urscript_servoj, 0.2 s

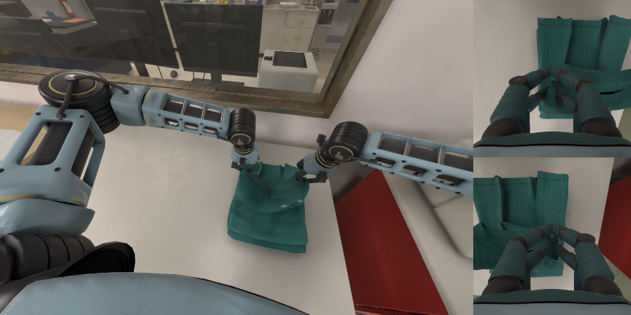R joints 98 45 -105 113 -100 71 -24, 481 -133 203, 24 6 -97, 7 -100 -4, 0, tips 19 -3 130, 19 5 132, -19 8 130, -19 -8 130. L joints 103 33 -109 111 -98 69 -6, 467 74 205, 24 -5 -97, 6 -100 6, 0, tips 19 3 131, 19 -5 132, -19 -9 130, -19 7 130. Torso joints 714. Base. Head 15 50. Camera 129 19 660, 62 17 -77, 26 -97 0
servoj([1.7160, 0.7821, -1.8400, 1.9705, -1.7524, 1.2321, -0.4102]) # right
rq_move(255) # right
set_thumb([0.019, -0.003, 0.130]) # right
set_index([0.019, 0.005, 0.132]) # right
set_middle([-0.019, 0.008, 0.130]) # right
set_ring([-0.019, -0.008, 0.130]) # right
servoj([1.7917, 0.5738, -1.9068, 1.9382, -1.7102, 1.2066, -0.1074]) # left
rq_move(255) # left
set_thumb([0.019, 0.003, 0.131]) # left
set_index([0.019, -0.005, 0.132]) # left
set_middle([-0.019, -0.009, 0.130]) # left
set_ring([-0.019, 0.007, 0.130]) # left
set_torso([0.714])
set_base([0.000, 0.000, 0.0000])
set_head([0.2624, 0.8728])

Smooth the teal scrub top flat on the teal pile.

servoj([1.7107, 0.7646, -1.8285, 1.9108, -1.7291, 1.2292, -0.4494]) # right
set_thumb([0.019, 0.027, 0.106]) # right
set_index([0.019, -0.041, 0.087]) # right
set_middle([-0.019, -0.034, 0.093]) # right
set_ring([-0.019, 0.033, 0.094]) # right
servoj([1.7870, 0.5511, -1.9043, 1.8950, -1.7106, 1.2084, -0.1268]) # left
set_thumb([0.019, -0.029, 0.107]) # left
set_index([0.019, 0.041, 0.087]) # left
set_middle([-0.019, 0.033, 0.093]) # left
set_ring([-0.019, -0.035, 0.092]) # left
set_head([0.2602, 0.8723])
